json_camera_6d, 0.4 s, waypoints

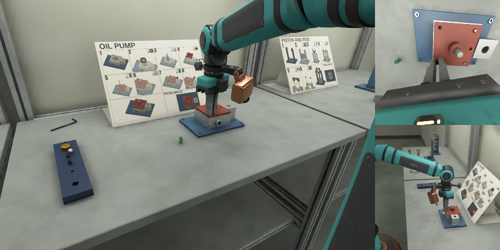R 79 -48 770, -3 89 45, 69 -31 65, 9. Camera 375, 3 -89 -45
{"arm": {"position": [0.079, -0.048, 0.770], "rotation": [-0.720, -0.334, 0.608, 0.693, -0.306, 0.652], "gripper": 0.009}}

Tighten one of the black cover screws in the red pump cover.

{"arm": {"position": [0.078, -0.048, 0.770], "rotation": [-0.720, -0.335, 0.608, 0.693, -0.298, 0.656], "gripper": 0.024}}
